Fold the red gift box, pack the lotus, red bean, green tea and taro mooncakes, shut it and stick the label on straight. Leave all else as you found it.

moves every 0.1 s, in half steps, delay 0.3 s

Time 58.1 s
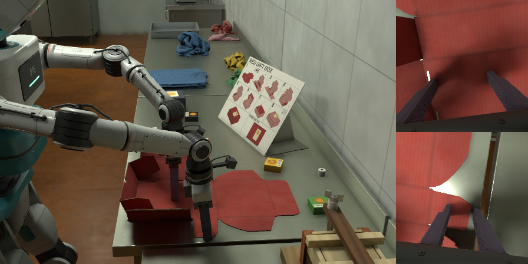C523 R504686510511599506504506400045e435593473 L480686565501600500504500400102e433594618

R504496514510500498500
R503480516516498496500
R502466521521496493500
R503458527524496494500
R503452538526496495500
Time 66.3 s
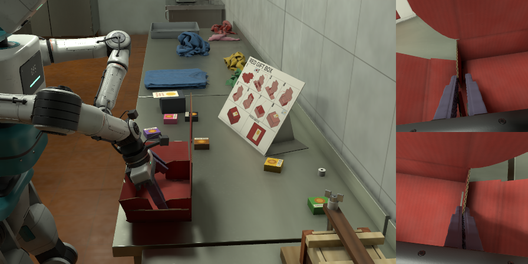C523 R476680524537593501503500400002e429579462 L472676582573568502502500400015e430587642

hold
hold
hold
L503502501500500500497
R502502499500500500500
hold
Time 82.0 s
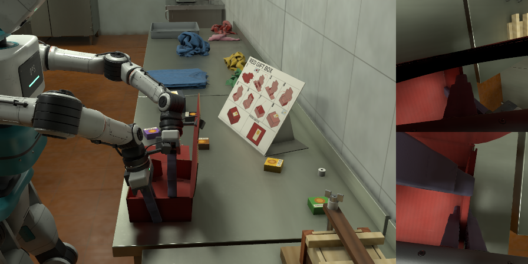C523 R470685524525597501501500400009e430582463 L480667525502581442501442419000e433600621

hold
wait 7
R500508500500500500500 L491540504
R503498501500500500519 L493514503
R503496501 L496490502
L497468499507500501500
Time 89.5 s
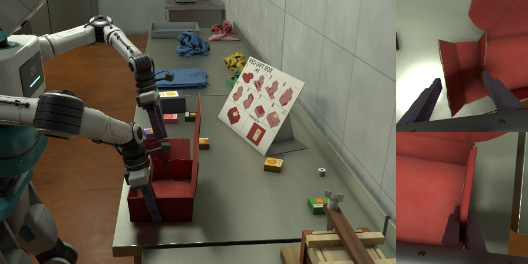C523 R469685524525597500501500400009e430582463 L468660603525595483497483401083e410579675

L501500575468508501460e415534562
L503520564467510499500e430532545
L502536540470508500460e458532524
L503560501474506500469
L505578465478506499500
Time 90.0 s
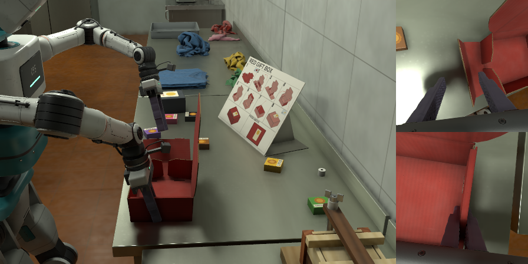C523 R469685524525597500501500400009e430582463 L468656618523589460492461408056e395584687

L503576446487504499500
L503560445498500501479
L502526454515498500500
L501492467527494502523
L504472479533490501500
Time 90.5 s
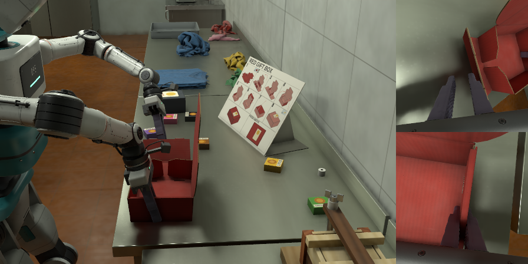C523 R469685524525597500501500400009e430582463 L468673613521579442488443418016e393594689

L501470482538490501528e544438466
L503464481537492500500
L502458480533492501527
L501456482522494501500
L502458484513496501500
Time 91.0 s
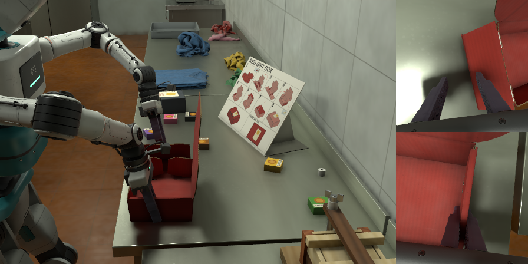C523 R469685524525597502501502400009e429582462 L468670606524592468494468405064e404585682

L502474490
hold
hold
hold
L505504485498502494496
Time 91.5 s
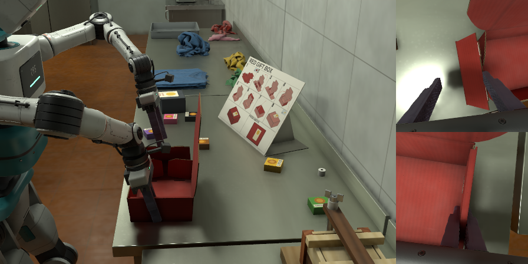C523 R469685524525597500501500400009e430582463 L468660602525595483498483401084e411575673

L506508474496502486488
L507524486495502478500
L510540504493502473482e480524526
L517552508491504473500e483536522
L521558504492504477494e491548515
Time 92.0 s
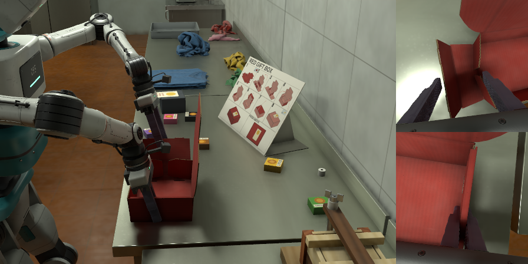C523 R469685524525597500501500400009e430582463 L469661599531593481495481402084e411576673

L523558499494502481500e496550510
L524550494496502484500e504546500
L516534482e513530486
L509518470
L507508465
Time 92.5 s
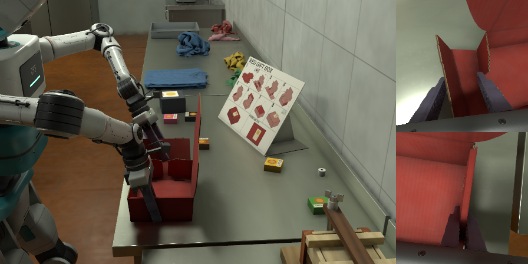C523 R469685524525597500501500400009e430582463 L473676600550583474488477403062e408587678

L505504465
L500496470
L498488475
L496484476
L495486478
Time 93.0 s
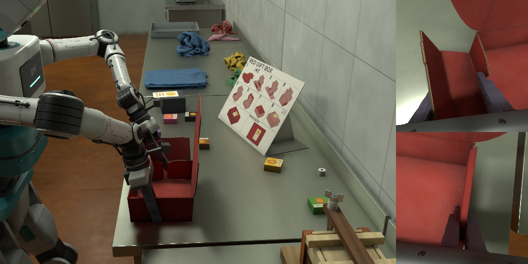C523 R469685524525597500501500400009e430582463 L475679592552582474488477403062e413592672

L496492484
hold
hold
hold
L493492483489506505505
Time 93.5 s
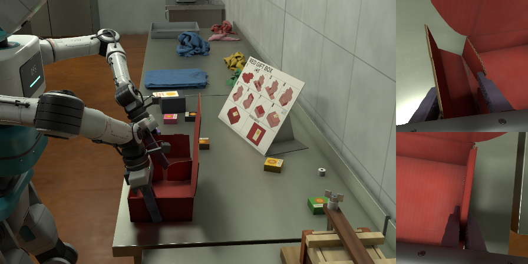C523 R469685524525597500501500400009e430582463 L475675588551582474488477403062e416590670

L486480471479512513513
Re503512501 L484474468474514515500e487474514
R497524499501500502500 L488472471472514516517
L488472472471514514500
L488474477471512514508
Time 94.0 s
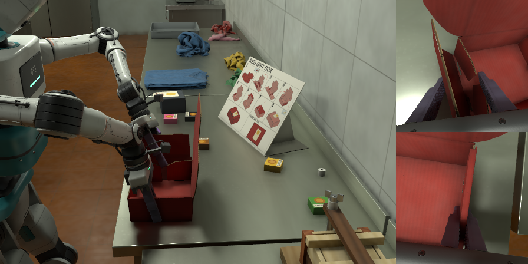C523 R469685524525597500502500400009e430582463 L472672584545582464485467407075e414589672

L489476479469512515500
L490476482468512511506
L491480489467512510500
L491482495467512510505
L490482498466510508500
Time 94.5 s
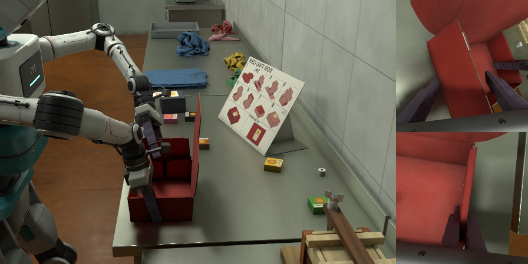C523 R469685524525597501502500400009e430582463 L469665579530574440481443420093e410586676

L490482498466510506505
L493484499468510507500
L496486500472510505500
L497492499482506503500
hold
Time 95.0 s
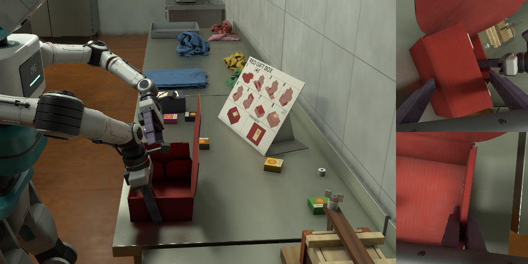C523 R469685524525597500502500400009e430582463 L466659578516552416479418446110e401603682

hold
L503502497
L503502497498500501500
L501498502491502499500
L500496504482504499500e486538497
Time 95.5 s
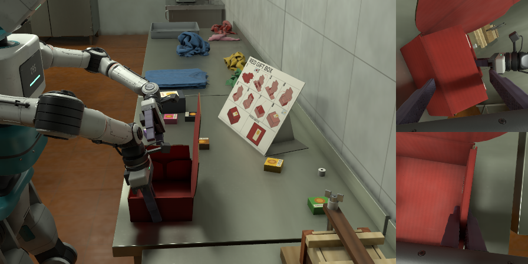C523 R469685524525597500502500400009e430582463 L465657578512543410479413456110e399610682

Re503504507 L502500504487502499500
hold
hold
L502500499498500501460
L502502499498500501460
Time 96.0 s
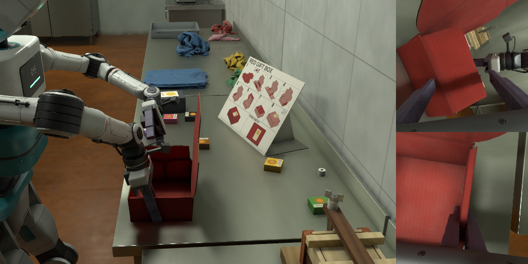C523 R469685524525597500502500400009e430581463 L465657579511535407478410463110e397615681

L502504499500500500460
hold
L503502497501500502464
L501500493
L501504493501500502495
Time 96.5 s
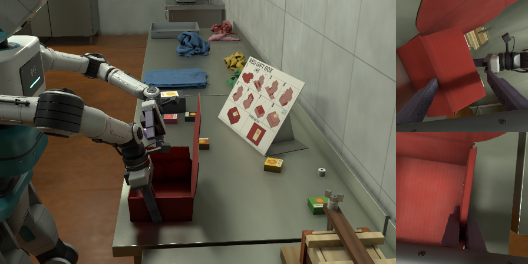C523 R469685524525597500502500400009e430581464 L465657579512535407478410463089e397615682

L505516496512498502500
L506526498524494501495
L508530499533492501500
L510536502538490501496
L509534501538490501500
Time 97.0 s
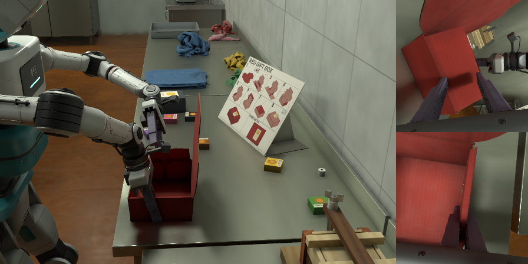C523 R469685524525597500502500400009e430581464 L465658579512539409479411459059e397613682

L507528497538490501496e538434482
L507518497538490501500e543426473
L506514500538492501495e544430466
L505514502538492501500
L504512500538490501495
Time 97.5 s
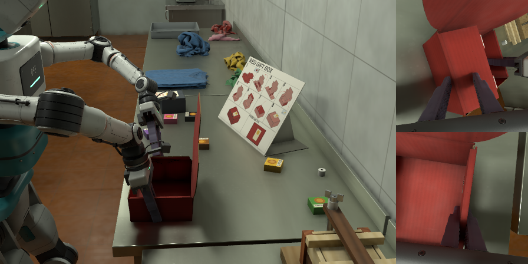C523 R469685524525597500502500400009e430581464 L467665579519570431485432428044e405598680

L504510500538490501500
L506510500533492501500
L506508500518494501500
hold
L503504501501500502500
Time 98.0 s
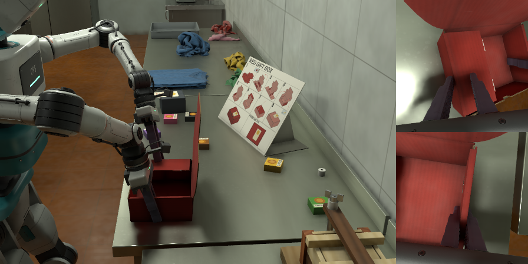C523 R469685524525597500502500400009e430581464 L467667579524589461492462408034e416582668

L503504501
hold
L502508499503498501494
L503518501513496501500
L503530503525494502491
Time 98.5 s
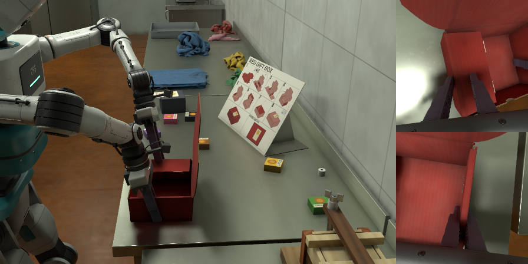C523 R469685524525597501502500400009e430581464 L468667579524591466494467406034e419579664

L504540505532492504500e536486431
L504546505534490503496
L503552501531492502500
R497522499501500502533 L500558500524494501503
R499514498 L501556497513496501500
